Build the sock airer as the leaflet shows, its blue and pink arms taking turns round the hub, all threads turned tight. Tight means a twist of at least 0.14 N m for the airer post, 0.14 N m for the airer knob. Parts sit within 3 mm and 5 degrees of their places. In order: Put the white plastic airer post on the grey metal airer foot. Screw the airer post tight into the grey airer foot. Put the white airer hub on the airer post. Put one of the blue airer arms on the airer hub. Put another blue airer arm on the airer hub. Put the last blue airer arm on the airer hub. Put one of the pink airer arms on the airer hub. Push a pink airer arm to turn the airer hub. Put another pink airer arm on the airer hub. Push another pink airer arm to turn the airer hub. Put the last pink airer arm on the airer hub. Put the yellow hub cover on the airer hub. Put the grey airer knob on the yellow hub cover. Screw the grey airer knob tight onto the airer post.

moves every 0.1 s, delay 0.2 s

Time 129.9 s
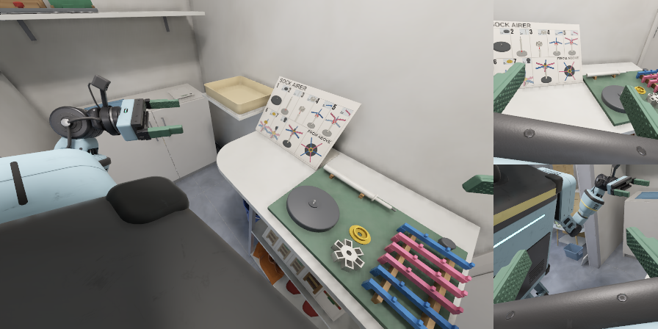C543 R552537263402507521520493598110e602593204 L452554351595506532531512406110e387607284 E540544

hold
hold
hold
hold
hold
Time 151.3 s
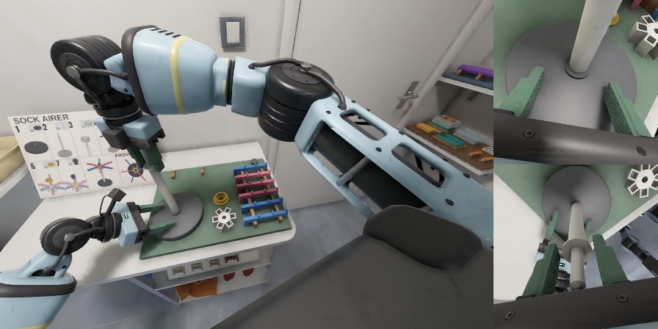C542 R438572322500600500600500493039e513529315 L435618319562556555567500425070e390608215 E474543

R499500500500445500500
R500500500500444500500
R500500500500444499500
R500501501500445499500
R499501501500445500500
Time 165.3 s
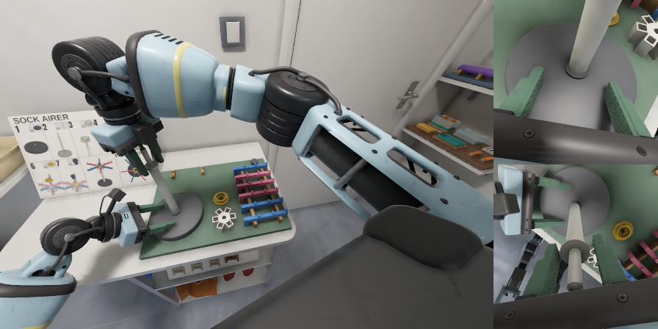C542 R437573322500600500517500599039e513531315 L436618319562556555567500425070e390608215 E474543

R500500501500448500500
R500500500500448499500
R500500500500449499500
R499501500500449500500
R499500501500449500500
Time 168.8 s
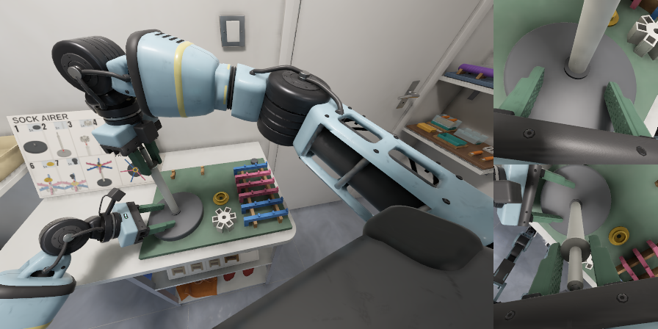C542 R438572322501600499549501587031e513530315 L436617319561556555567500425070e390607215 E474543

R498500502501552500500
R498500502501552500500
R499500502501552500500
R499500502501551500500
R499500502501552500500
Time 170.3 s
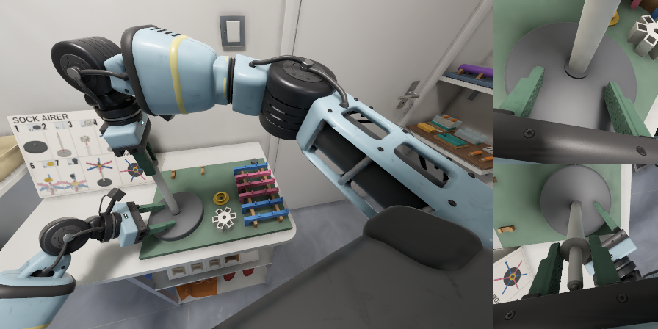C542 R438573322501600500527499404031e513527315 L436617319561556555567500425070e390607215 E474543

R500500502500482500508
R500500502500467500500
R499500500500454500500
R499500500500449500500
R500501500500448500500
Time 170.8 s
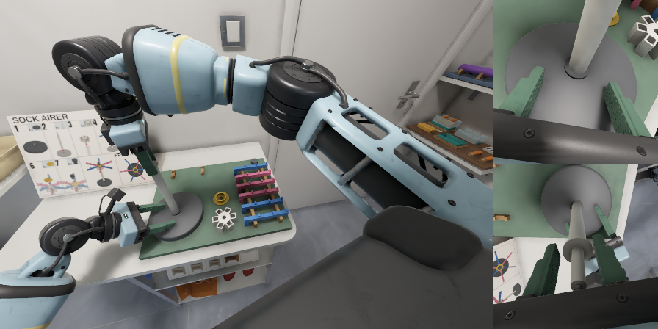C542 R438572322500600500567500426039e513528315 L436617319562556555567500425070e390607215 E474543

R500501500500447500500
R500500501500448500500
R500500501500448500500
R500501500500448500500
R500501500500447500500
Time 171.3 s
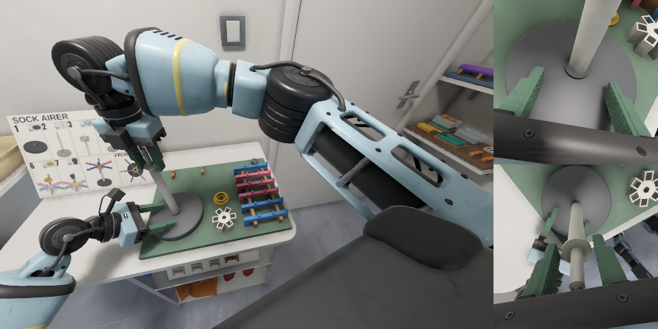C542 R438572322500600500600500505039e513529315 L436617319562556555567500425070e390607215 E474543

R499500501500448500500
R499500501500448500500
R500500500500448500500
R500500500500448500500
R500500501500448500500
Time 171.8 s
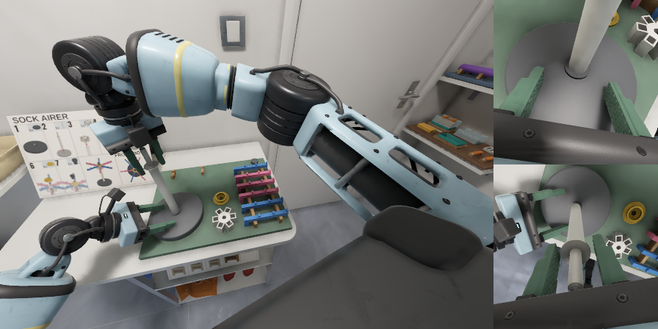C542 R438572322500600500550500586039e513531315 L436617319562556555567500425070e390607215 E474543

R499501501501447500500
R499501501501447499500
R500501500500448499500
R500500500499448500500
R500500501499448500500
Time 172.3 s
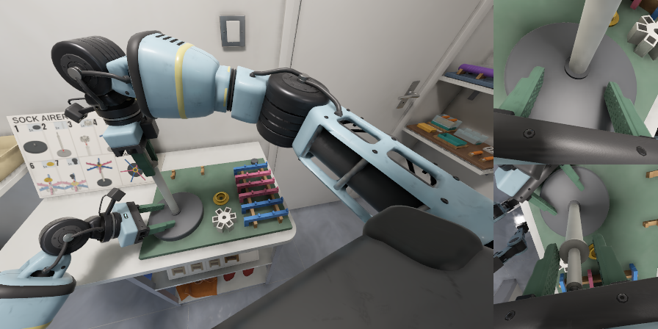C542 R438572322500600501456500590039e513532315 L436617319562556555567500425070e390607215 E474543

R500500501500448500500
R499501500500448500500
R500501500500448499500
R500500500500448499500
R500500501500448500500
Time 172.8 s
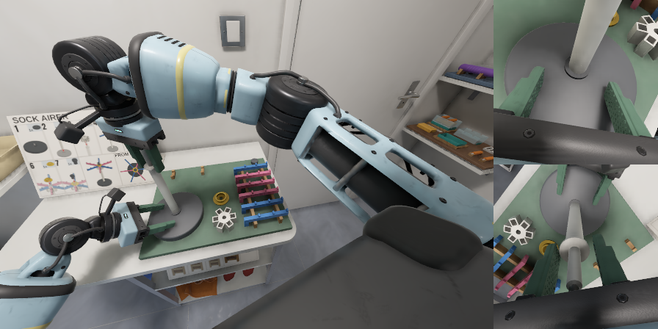C542 R438573322500600500401500513039e513533316 L436617319562556555567500425070e390607215 E474543

R500500501500447500500
R500500500500450500500
R499500500500462500500
R499501501500477500483
R500501501500496500500
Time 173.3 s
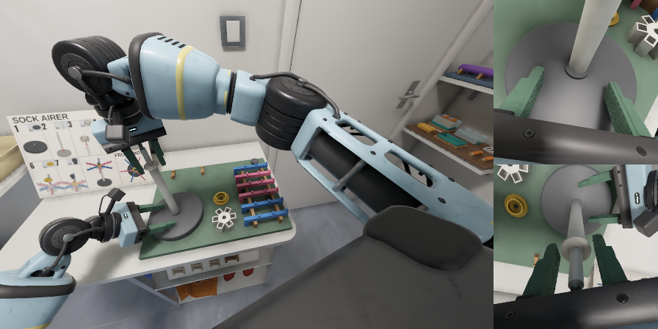C542 R438572322500600500432500427039e513533316 L436617319562556555567500425070e390607215 E474543

R500501501500513500500
R500501501500531500500
R500501500500544500500
R500501500500549500500
R500501500500549500500
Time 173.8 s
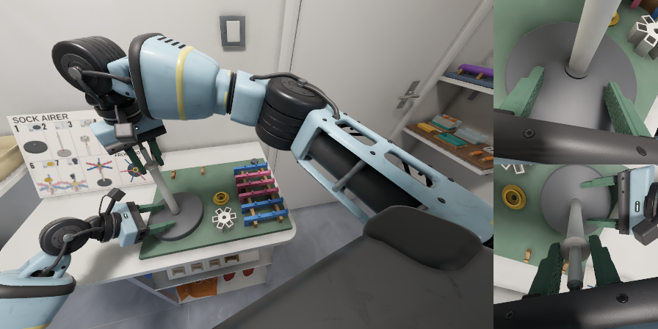C542 R438572322500600500419500442031e513533316 L436617319562556555567500425070e390607215 E474543

R499501500500549500500
R499501500500549500500
R499501500500549501500
R499501500500549501500
R499500500500549501500e501495500
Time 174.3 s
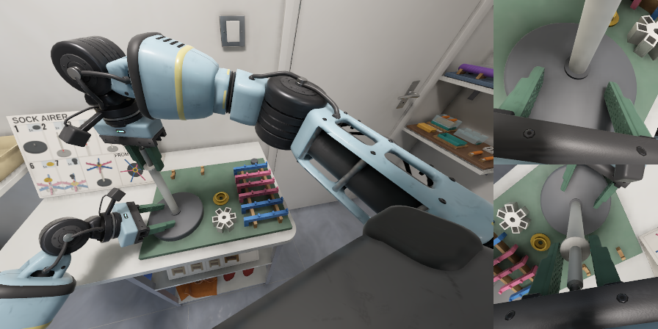C542 R438572322501600500405501530031e512533315 L436617319561556555567500425070e390607215 E474543

R498500501500550501500
R498500501501550501500
R498500501501547501500
R498500501501536501500
R498500501501525501500
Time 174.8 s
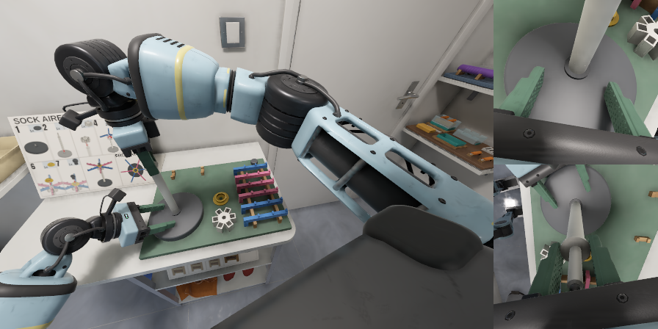C542 R438573322501600499467501594031e513532316 L435618319561556555567500425070e390608215 E474543

R498500501501520501500
R498500502501519501500
R498500502501519500500
R498500502501519500500
R498501502501519501500
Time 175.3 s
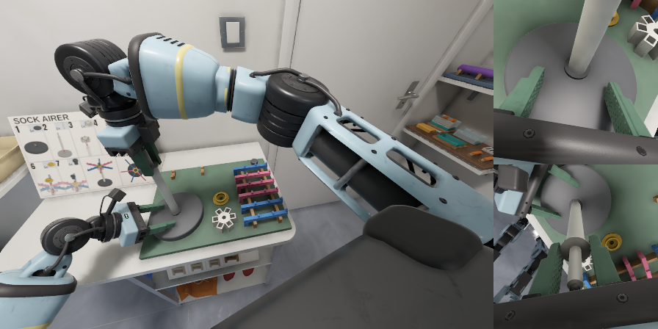C542 R438573322501600499511501599031e513531316 L435618319561556555567500425070e390608215 E474543

R498501502501519501500
R498501502501519500500
R499501502500519500500
R499501501500512500500
R500501501
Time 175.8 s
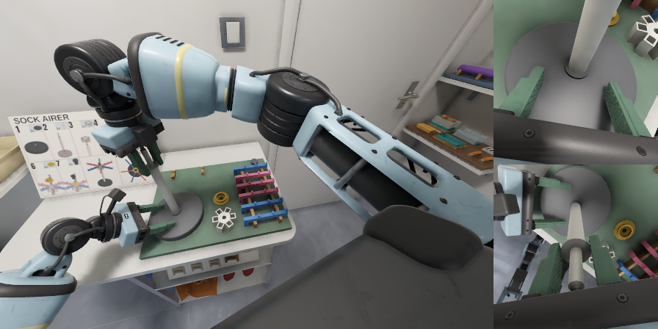C542 R438573322500600500544500590031e513531316 L436618319562556555567500425070e390608215 E474543

hold
hold
R500501501500509500500
R500501501500516500500
R500500501500513500500
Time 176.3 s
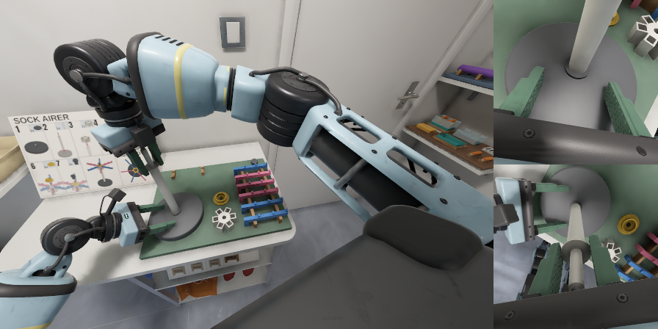C542 R438573322500600500553500585031e513531316 L436618319562556555567500425070e390608215 E474543

R499500501500509500500
R500500501500512500500
R500500501500517500500
R500500501500519500500
R499500501500518500500
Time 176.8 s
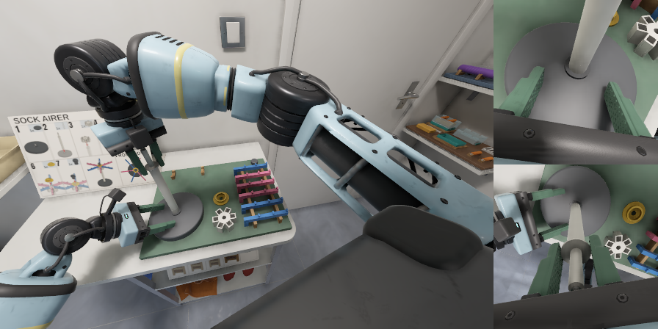C542 R438573322500600500571500570032e513531316 L436618319562556555567500425070e390608215 E474543

R500500501500512500500
R500500500
hold
hold
R500500500500501500521
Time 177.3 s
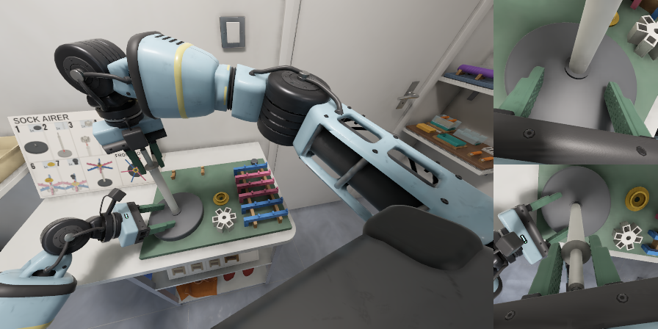C542 R438573322500600500582500558031e513531315 L436618319562556555567500425070e390608215 E474543

hold
hold
hold
R503499496
R508497489
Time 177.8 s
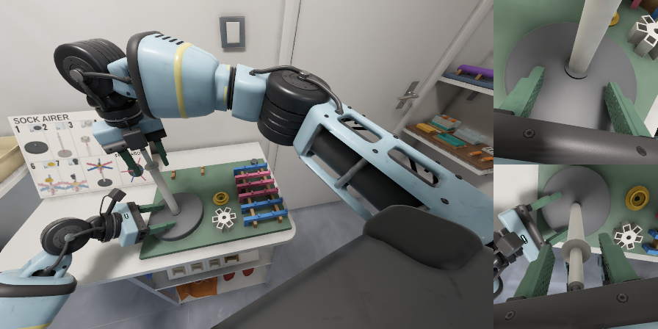C542 R438573322500600500582500557052e513531316 L436618319562556555567500425070e390608215 E474543

R515499485502498502540
R522505485505494506540
R527512489507491508540
R530519494507489510527
R530524497507488510500
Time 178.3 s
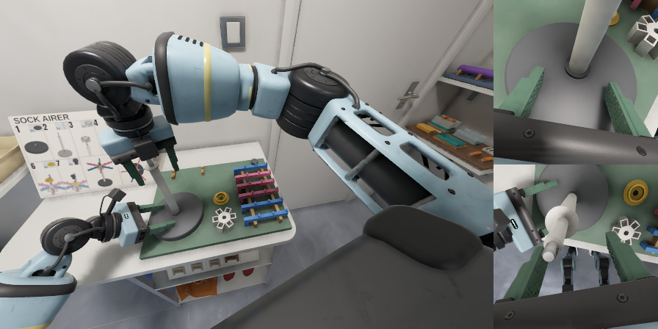C542 R447575316492599507577502563082e527531323 L435618319562556555567500425070e390608215 E474543

R528526499508488510500
R527526500508488510500
R526527501508488511500
R525528502508488511500
R524529503508488510500e545520500
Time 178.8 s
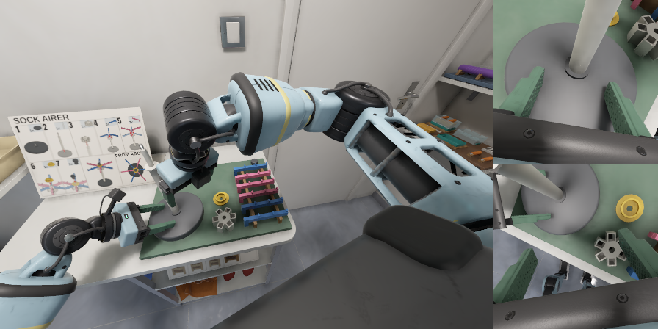C542 R463589315469594517560505580094e553541330 L436618319562556555567500425070e390608215 E474543

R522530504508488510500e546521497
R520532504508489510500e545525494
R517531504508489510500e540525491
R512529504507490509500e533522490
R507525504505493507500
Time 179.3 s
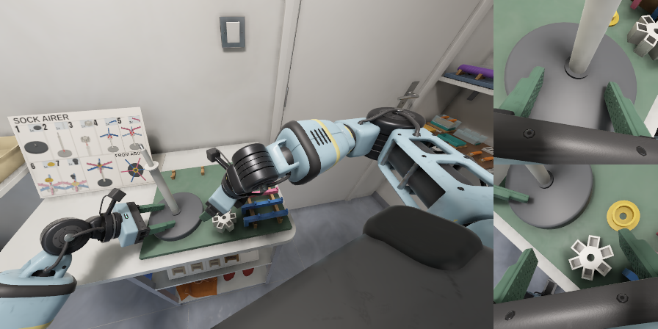C542 R474605316447582521540502591094e577554327 L436618319562556555567500425070e390608215 E474543

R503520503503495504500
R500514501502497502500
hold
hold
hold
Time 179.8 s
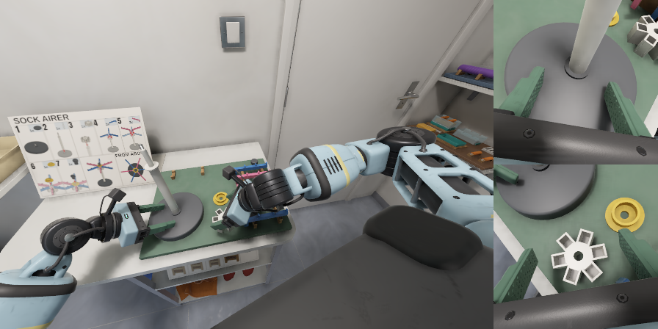C542 R476614317439577521532499595094e583561324 L436618319562556555567500425070e390608215 E474543

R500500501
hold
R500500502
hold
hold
